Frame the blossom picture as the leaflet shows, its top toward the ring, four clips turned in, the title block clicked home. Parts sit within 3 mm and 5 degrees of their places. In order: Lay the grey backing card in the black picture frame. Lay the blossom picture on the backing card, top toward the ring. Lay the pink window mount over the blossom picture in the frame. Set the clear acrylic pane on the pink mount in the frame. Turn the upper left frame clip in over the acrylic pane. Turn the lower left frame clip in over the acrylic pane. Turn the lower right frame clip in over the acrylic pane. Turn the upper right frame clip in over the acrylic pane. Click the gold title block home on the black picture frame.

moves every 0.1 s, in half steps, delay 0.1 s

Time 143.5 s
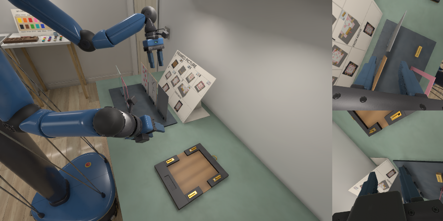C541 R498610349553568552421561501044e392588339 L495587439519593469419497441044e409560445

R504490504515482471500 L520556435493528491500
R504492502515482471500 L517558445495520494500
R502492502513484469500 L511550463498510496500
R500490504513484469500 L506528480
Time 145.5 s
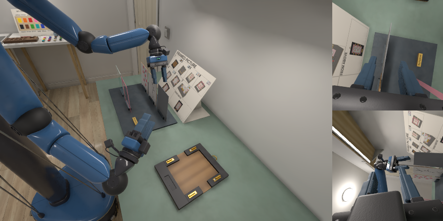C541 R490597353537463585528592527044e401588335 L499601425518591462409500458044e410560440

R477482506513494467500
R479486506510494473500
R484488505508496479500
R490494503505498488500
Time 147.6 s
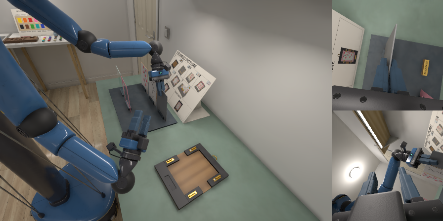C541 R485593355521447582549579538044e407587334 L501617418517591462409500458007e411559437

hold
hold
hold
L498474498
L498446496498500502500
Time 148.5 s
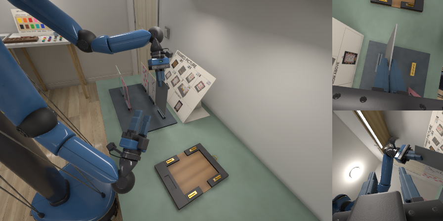C541 R485593355521447582549579538044e407587334 L500598414515589457411493454005e412558437

L486408459474486524500
L487420461472488524500
L493434463470488523500
L497446468470488523500
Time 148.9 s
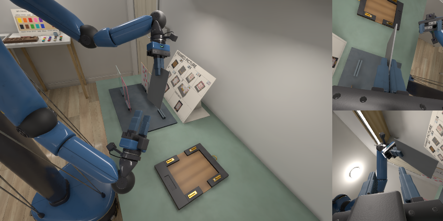C541 R485593355521447582549579538044e407587334 L498579405506580441420468449005e416553437

L500458472470488521500
L506464474470488519500
L510470477470486519500
L514472481470486519500
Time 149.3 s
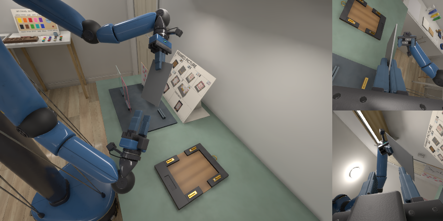C541 R485593355521447582549579538044e407587334 L498571399500565424432445452005e420548439

L517476485472486520500
R500498504 L519478488472484520500
R502488518 L517484489477486516500
R507478533 L513488493483490513500
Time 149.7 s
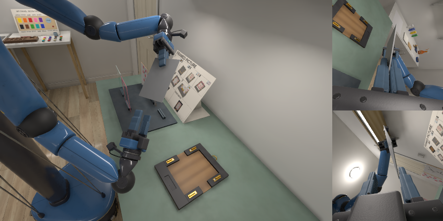C541 R485592356521447582549579538044e407587334 L502566396500548412446426459005e422544441

R509474539 L506492499489494507500
R509476537
R504484522 L500500500
hold
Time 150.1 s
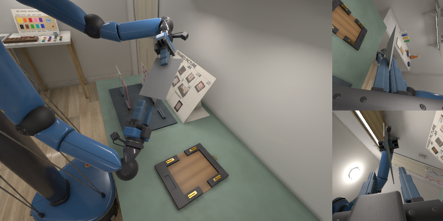C541 R487587364521447582549579538044e404587336 L503565395502542409451421462005e423543441

R500500500
hold
R502498502500500498482
R506494519
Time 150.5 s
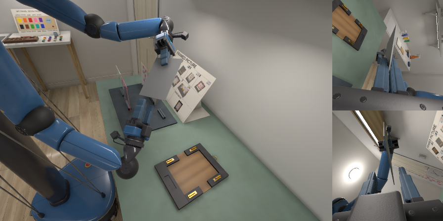C541 R487587364521447582549578538044e404587336 L504564395502542409451421462005e423543441

R513488535
R514482541
R511478537498500500500
R506486523
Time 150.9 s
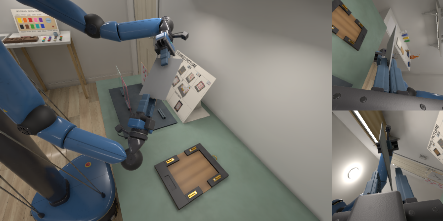C541 R490584371520447582549578538026e404587337 L504565395502542409451421462005e423543441

hold
hold
R498500498500500500474
hold
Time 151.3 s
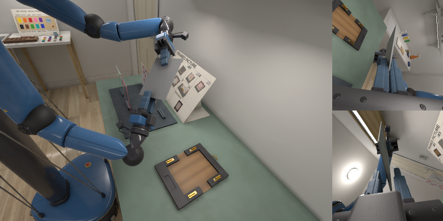C541 R490583373520447583549578538019e404587337 L504565395502542409451421462005e423543441

hold
hold
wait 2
L498500500500500500519
hold
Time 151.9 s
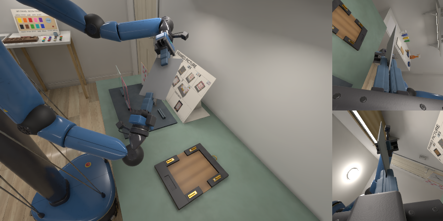C541 R490583373520447583549578538001e404587337 L504565395502542409451421462005e423543441

hold
hold
L500498500
hold
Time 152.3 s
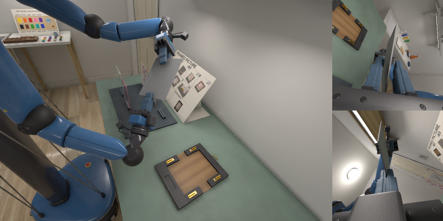C541 R490583373520447583549578538001e404587337 L503565395502542409451421462024e423543441

R497506488 L499492512
R495518465 L499484534
R495530439495504506500 L499480562502500496500
R501536418489508515500 L497484584505500492500
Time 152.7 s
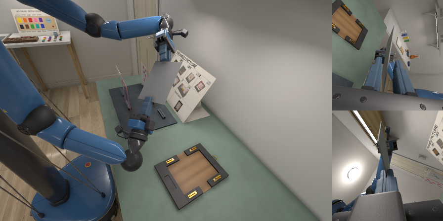C541 R490586368521448583549579537001e404587337 L503562400502543410451422462024e423542443

R506536410486512523500 L493490598507500489520
R509530416484512527500 L491498606509500485500
R512524427481512528500 L487506607514502481500
R515520439479510530500 L485510605516502479500
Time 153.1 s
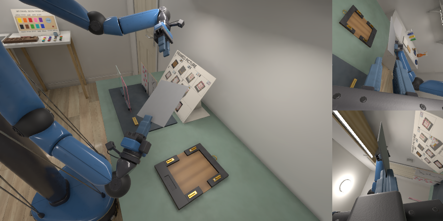C541 R491593349536463586537590524001e404587334 L502561422507548412443430457024e422542453

R520516452479510530500 L483512605516502479500
R524512460481512528500 L481516605516502479500
R527510466481512528500 L479518605518502479500
R531508469479512528500 L475520602518504479500
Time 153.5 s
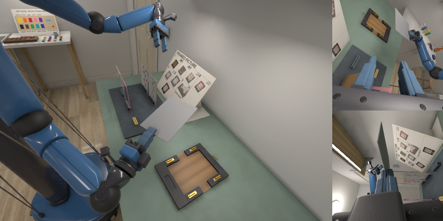C541 R496597339549486586516598507001e403587333 L498564445514557419432445450044e417544462

R533508471480516526500 L471522602520504478500
R534510473480518526500 L469526600522506476500
R538516473482518527500 L465530597524508478500
R542520474484518527500 L462532595526508480500
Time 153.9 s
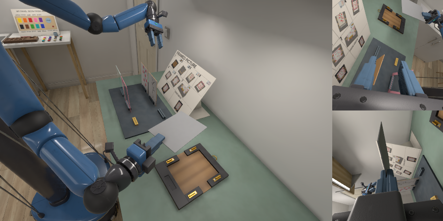C541 R502599333558507581498600493001e403587332 L493569465521564426424463446044e412547471

R544530476484518527500 L458538593526508480500
R546542478482520527500 L452544588526510480500
R548558482482520527500 L447552578525510484500
R545576486484518527500 L442558565523512488500
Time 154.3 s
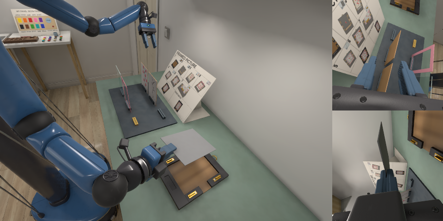C541 R514608327565533568473594480001e407587330 L482578488528575440416489448044e404552477

R539582493486512523500 L440568549521512492500
R528574500491508515500 L439578531517512493500
R516552501493504509500 L451578510512510497500
R504524502 L471568491
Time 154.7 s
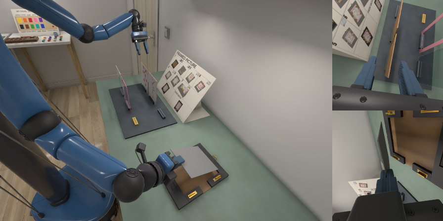C541 R521624326565548559458587475001e413585329 L469594497528581448411502455044e394561477

L487544485502502500500
L497520492
hold
L500498500
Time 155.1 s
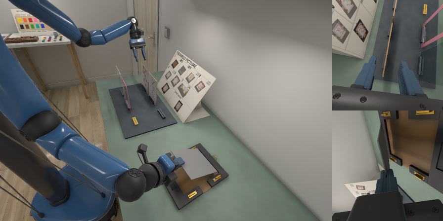C541 R521625326564550558457586474001e413585329 L466603495527582449410502456044e390565473

hold
R504504500498500498500
R512514503494496495500
R514520505494496495500
R508520503496498498500
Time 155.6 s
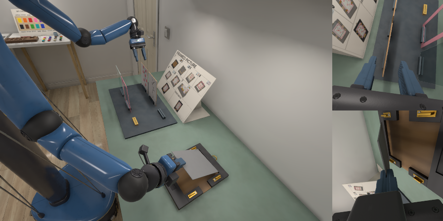C541 R523628327564550558459587471001e414585328 L466602495527582449410502456044e390565473

R502514504 L503510494500502502500
R499504506 L507526485500502504500
R497502506504502500500 L512540475498502504484
R498508502508504503500 L515548469
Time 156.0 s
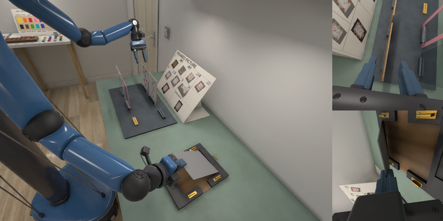C541 R524630328564550558459586470001e416585328 L468606493525582448410500457044e391565473

R500512500508504505500 L513548469
R504508500 L510542473
R506502501 L508528483
L503512492
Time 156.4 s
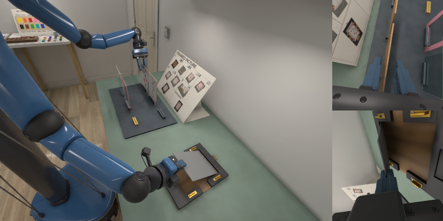C541 R524632328564549559457587475001e416585328 L470616487524582448409500457028e392566470

R500500500
hold
R498498500500500500523 L500498500500500500472
hold
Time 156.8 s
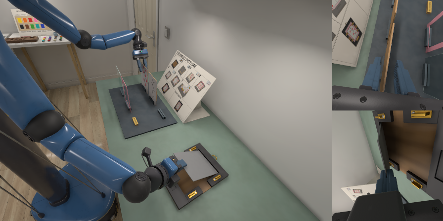C541 R525632328564549559457587475001e417584328 L470617486524582448410500457028e392566469

R500500500
hold
hold
hold
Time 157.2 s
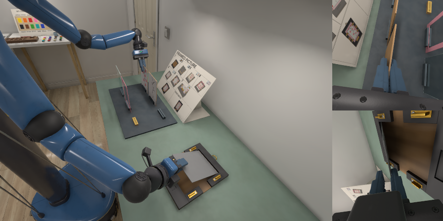C541 R525632328564549559457587475023e417584328 L471617486524582448410500457006e392566469

hold
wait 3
R498514498495500508500 L498476500
R494528495488500517500 L502448502
R490536495486500525500 L513426507500496502500
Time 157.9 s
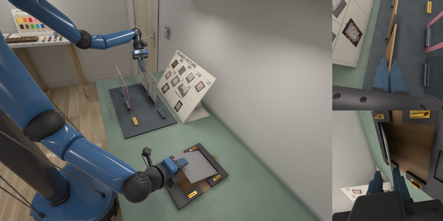C541 R524633328564550558456586475024e417584328 L471616486524582448409500457006e392566469

R485540493483500531500 L525412512500492502500
R483540490481500530500 L537404513498488502500
R485532489483500529500 L543402512494486503500
R489522493486500523500 L546400504492484505500
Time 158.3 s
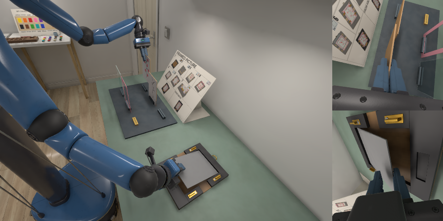C541 R522641327552568552441573465024e420584328 L474599488526582449412499453006e396562472

R492516495491500515500 L547402494489482507500
R492510495493500509500 L550406476485482509500
R490504495495500506500 L552412458481482510500
R487494493 L547428440475482512500
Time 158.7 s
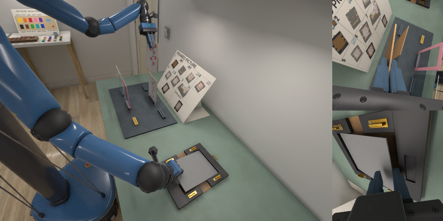C541 R520646325541580544430559459024e422583328 L486576487529579446419489442006e406551476

R483480490502500500500 L545446424471484514500
R473452490509496493500 L538466415469486515500
R460428493514492483520 L532480410469488515500
R454420500518488477500 L526492406468490517500
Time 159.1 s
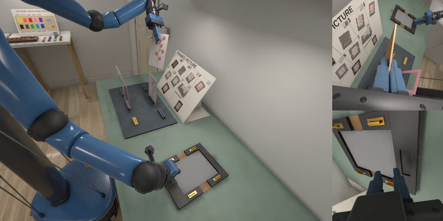C541 R516641323541578546431560460023e418584328 L496563471528570434429468437006e413544473

R453426508522484474500 L520500405468492517500
R455440514523482472500 L516508405468494517500
R456452518522482474500 L514516405468494519500
R460462521524482474500 L512522403468494519500
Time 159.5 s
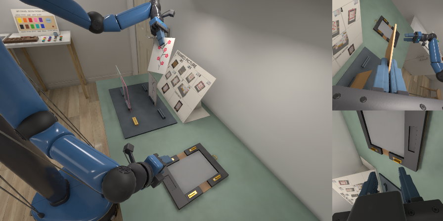C541 R505625324549562561448577463043e408586330 L501563451524556420439445443006e415545466

R466470523526482474500 L511528403468492519500
R468478523526482476500 L509534402470492519500
R470482523524484474500 L506538406472492520500
R472484524524486474500 L503536422477492516500
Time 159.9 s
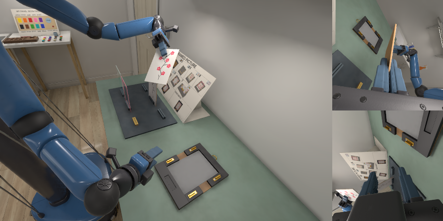C541 R497619329549540577468591473043e404587331 L504569429521539410452424456006e415549457

R476484526524486474500 L501532442483494513500
R480484526524486474500 L501518470491496507500
R483484529524488474500 L499506492
R485482533525490472500
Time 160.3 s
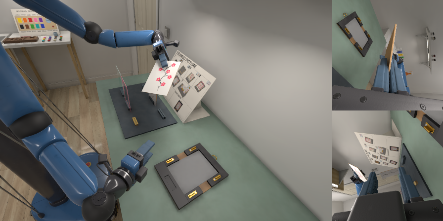C541 R493616334547518586487598486043e404587331 L505576416521529407461415465006e414553452

R487480537525490472500
R490478541525490472500
R492476547523490472500
R493474558523490472500
